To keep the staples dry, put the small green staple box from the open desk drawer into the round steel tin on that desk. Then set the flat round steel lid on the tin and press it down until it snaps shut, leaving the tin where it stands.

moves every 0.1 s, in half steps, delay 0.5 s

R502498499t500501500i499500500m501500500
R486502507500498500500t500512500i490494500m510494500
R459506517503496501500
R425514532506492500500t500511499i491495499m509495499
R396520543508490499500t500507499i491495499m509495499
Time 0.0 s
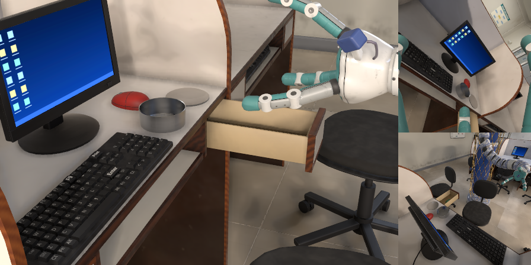C527 R525560418412507547541462583142t500418647i571541647m429541647e644568417

R378524552510486498500t500506500i490495500m510495500
R370526557510484498500t500505500i490494500m510494500
R368526564510482498500t500506500i490494500m510494500
R368530564510480498500t500507500i496497500m504497500
R372534569510478498500t500508500i496498500m504498500
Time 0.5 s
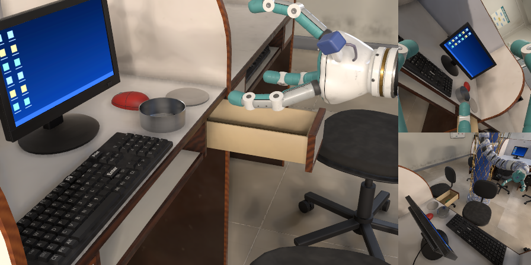C527 R517562421411506545539460583122t500431647i560534647m440534647e640569419

R374534575510474498500i499500500m501500500
R381536581512470498500t500505500i487493499m513493499
R385542588514466497500t500502500i499499500m501499500
R396546594514462497500i497498500m502498500
R407550605513458495500t500501500i505503500m495503500
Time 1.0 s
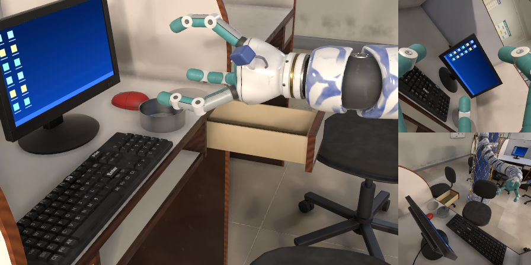C527 R488568434407504535530454583095t500442647i547527647m453527647e616570435

R427552606514456493500i503502500m497502500
R446552608514456491500
R464550597514458491500
R482542577510466492500
R494528553507474495500
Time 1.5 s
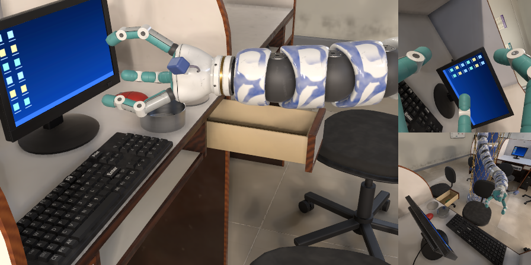C527 R465576450401503516512446583085t500446647i543525646m457525646e599573458

R503518535505482496500
R503510526503486497500
R503508526503488497500
R503506526503488497500
R503506526505488496500e491476544
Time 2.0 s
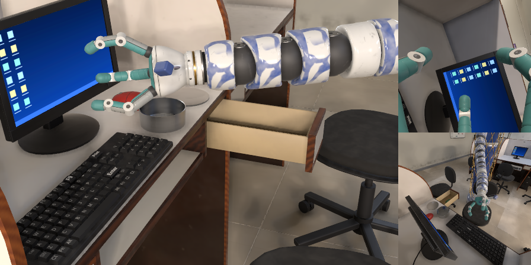C527 R457585467401507493490440579089t500447647i545526646m455526646e594575478

R505506524505488496500e491474544
R503506526503488497500e490476548
R509510529505488496500e490476553
R511510534505486496500e493476562
R514510537506486493500e493470567
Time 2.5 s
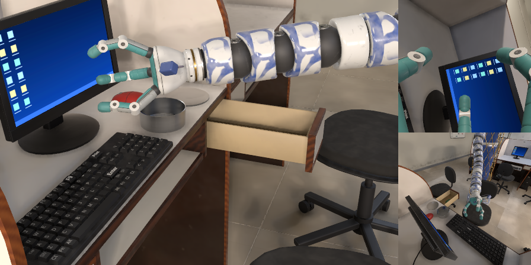C527 R457588473402510484481438576089t500447647i545526646m455526646e593573488

R517512539506484493500
R517512541505486492500
R517512541506484493500
R522516543505484492500
R527518550507482491500
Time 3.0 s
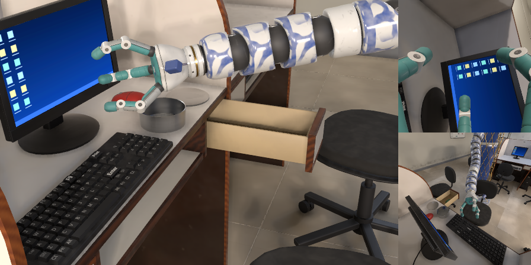C527 R459591479404514477474436572089t500447647i545526646m455526646e592569498

R532518556507482489500
R537518554507480489500
R540518562508480488500
R550522571511478485500
R561526582513476482500
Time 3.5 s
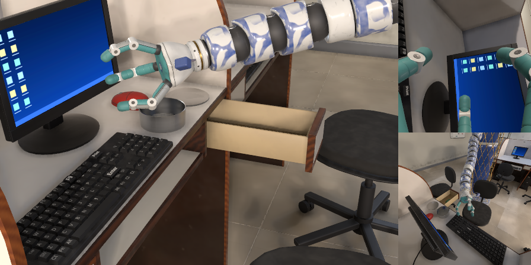C527 R461594486407519469465435567089t500447647i545526646m455526646e592565509

R572530590513474478500e504426642
R580528594514474475500
R586532598516474475500
R590528603517474472500
R597528598517474472500
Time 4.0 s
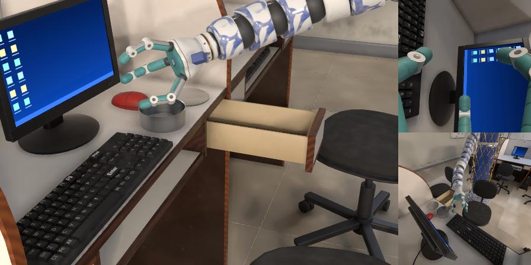C527 R470599500414529458450435557089t500447647i545526646m455526646e594556532

R597524600519474471500
R601524599519476470500
R604522600520476469500
R608522601520476467500
R609520602522478468500
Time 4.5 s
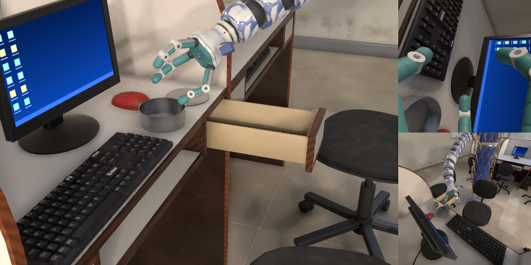C527 R485605516427545449433438542089t500447647i545526646m455526646e596544553

R610518600520478467500e486412559
R610516595520480467500e480416548
R606516590520480469500
R595510582519482471500
R586510570516484475500
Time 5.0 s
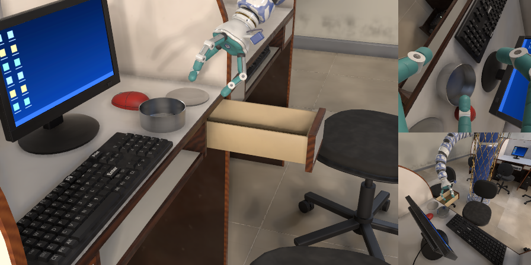C527 R506612535446565446417449522089t500447647i545526646m455526646e598527570

R565504559514488480500
R550504541511492483500
R528500524
R515498511
hold
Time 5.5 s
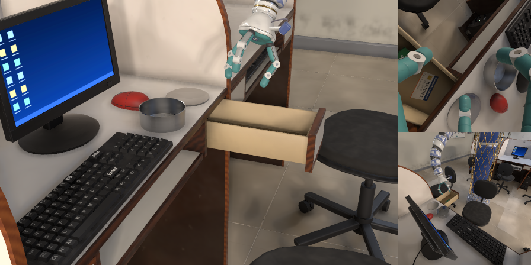C527 R528617553468580450406466505089t500447647i545526646m455526646e597512580

R502496499502498499500
R502496499
hold
R502502499e497508503
R502516499e497522503
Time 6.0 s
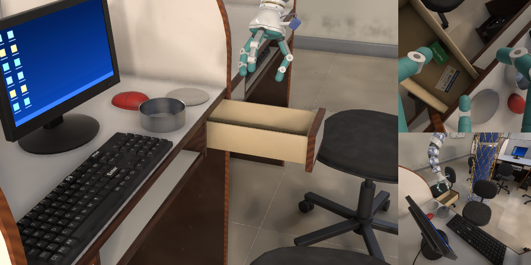C527 R537618560477585453403474500089t500447647i545526646m455526646e595506582

R502536499e497540503
R501552497e499558503
R501558497e499564503
R502552499e499560503
R502536499e501544502
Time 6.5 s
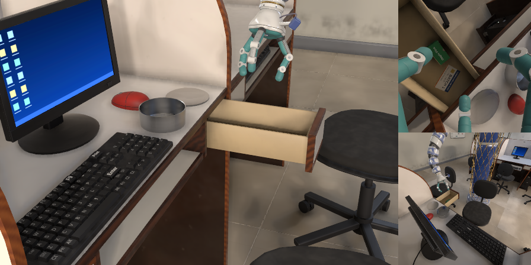C527 R537619560478586454403474499089t500447647i545526646m455526646e594507582

Re499528503
hold
R504500499
hold
hold
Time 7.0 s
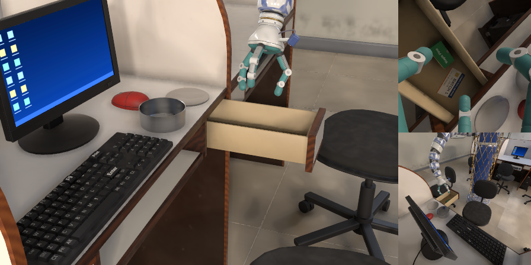C527 R536630560478586454403474499089t500447647i545526646m455526646e594517582

hold
R497516486
R491536471
R488560456
R486574450
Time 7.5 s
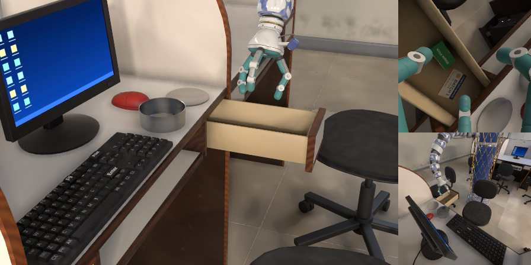C527 R536630560478586454403474499089t500447647i545526646m455526646e594519582

R489578464
R495578474
R498566490501500502500
R502554495
R503534497
hold
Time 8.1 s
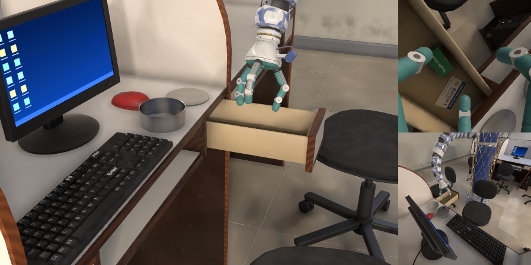C527 R534638555478586453403474499089t500447647i545526646m455526646e592526579

hold
hold
hold
hold
hold
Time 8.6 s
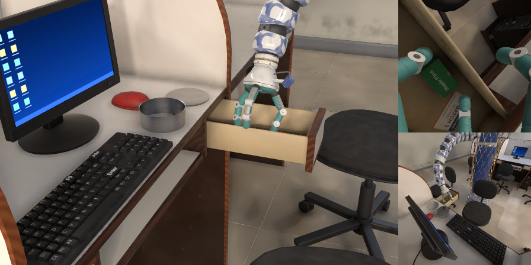C527 R534652552478585453403474498089t500447647i545526646m455526646e591539577

R501494497
hold
R504494499
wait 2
R502496499
hold
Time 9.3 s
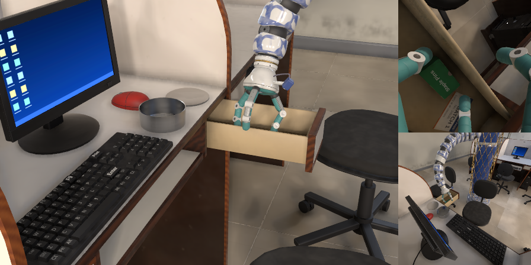C527 R533652552478586453403474498089t500447647i545526646m455526646e591539577

R500504500
R501516502
R501528502
R500534500
R502530499499500498500
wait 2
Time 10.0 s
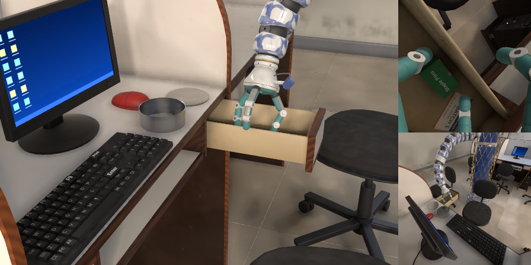C527 R534652552478586453403474498089t500447647i545526646m455526646e591539577

hold
hold
hold
Rt500506500i495497500m505497500
Rt500512500i490494500m510494500
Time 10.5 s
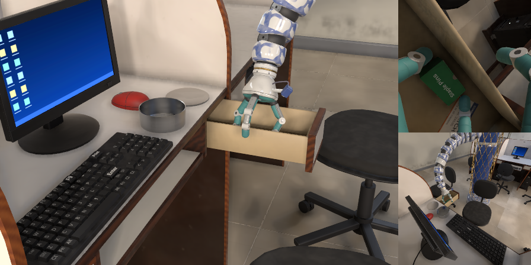C527 R533658552478585453403475498089t500447647i545526646m455526646e591545577

Rt500512500i490494500m510494500
R502498499t500502500i497498500m503498500
Rt500505499i492496499m508496499
Rt500509498i488493497m512493497
Rt500512498i486492497m515491497
Rt500513498i488493497m514490497
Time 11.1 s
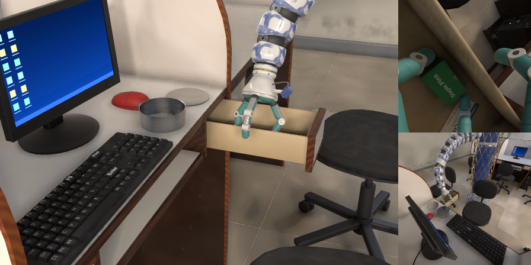C527 R533658552478586453403475498080t500452647i541524647m459524647e591545577

Rt500513498m512488497e509510501
Rt500510498i500499500m506488498
Rt500507499i504502501m503488498e518518502
Rt500505499i506504502m501489499
Rt500504500i505504502m501491499e519518499
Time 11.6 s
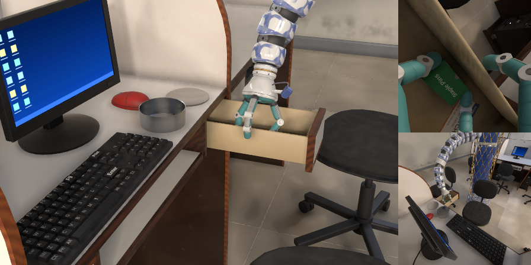C527 R533658552478586453403475498058t500459646i527516644m468522646e591546577

Rt500503499i504502501m502494499e519520499
Ri503501500m503495499e521524499
Rt500503499i503501500m503496499e521524499
Rt500505499i500499500m505495499e518524497
Rt500508499i495497499m509492498e518522497
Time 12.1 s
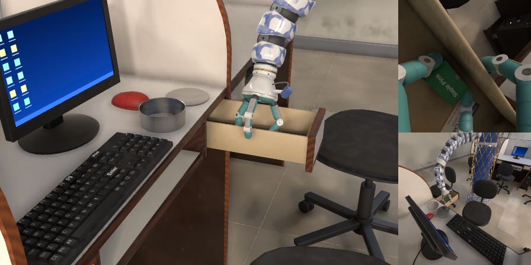C527 R533658552478586453403475498057t500460647i526515645m466522647e592547577

Rt500511498i491495498m513490497e516524498
Re519524495
Rt500508499i498499500m508490498e519526493
Rt500506499i503502501m504491498e520526490
Rt500505499i506503501m502491499
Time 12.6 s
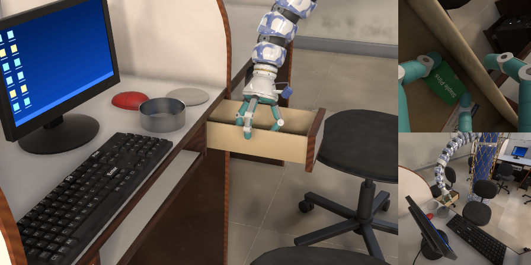C527 R533658552479586453403475498063t500459647i531518646m465521647e596550577

Rt500504499m501493499e516526492
Ri504503501m502495499e517528489
Rt500503500i503502501e519532487
Rt500505499i500500501m505494499e516530486
Rt500506499i498498499m507493498e515530484
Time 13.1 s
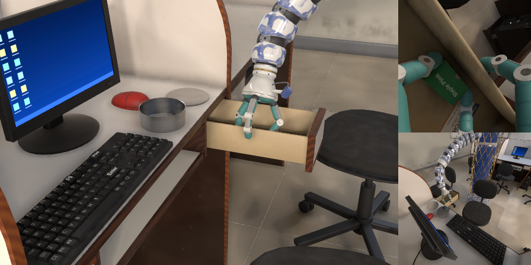C527 R533658552478586453403475498056t500460647i525514645m467522647e599554576

Rt500507499i496498499m508493498e514532480
R499496498501500502500i498499499e513532478
Rt500506499m506493499e512534476
Rt500505499i502501500m504494499e509536473
Rt500504499m503494499e508534471
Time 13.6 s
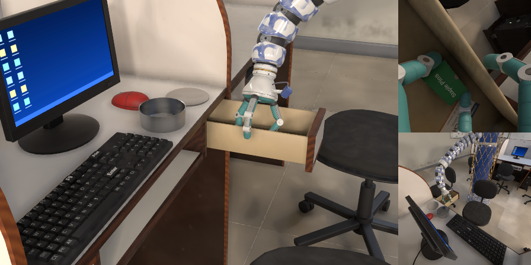C527 R533658552478586453403475499062t500459647i530518646m464521647e602559574

R503498501i503502501m503495500e508536469
Rt500503500e506534470
Rt500505499i500500501m505494499e502532471
R503492497t500506499i498499499m507493498e503528467
R503466497i498499499m506493498e505514462
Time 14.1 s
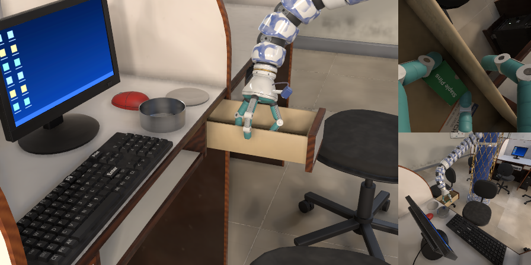C527 R533658552478586453403474498060t500459647i528516645m465522647e605565569

R501436497t500505499m505494499
R499408498i501500500m504494499
R499394498502502499500t500504499i502501501
R492386496503512501500
R489386493502524499500
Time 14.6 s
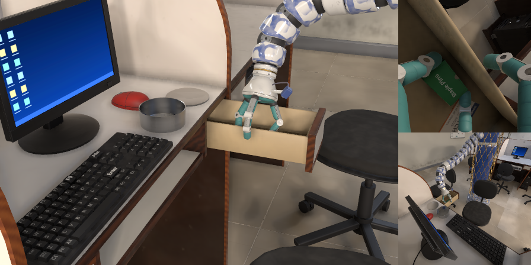C527 R533658552478586453403474498062t500459647i530517646m465522647e606571563

R480382492500534500500t500506499i499499500m505494499
R478380491499542498500i497499499m506493498
R464384490500546500500t500507499
R452394486500548500500t500506499i499499499
R441416484500548500500i501500500m505494499
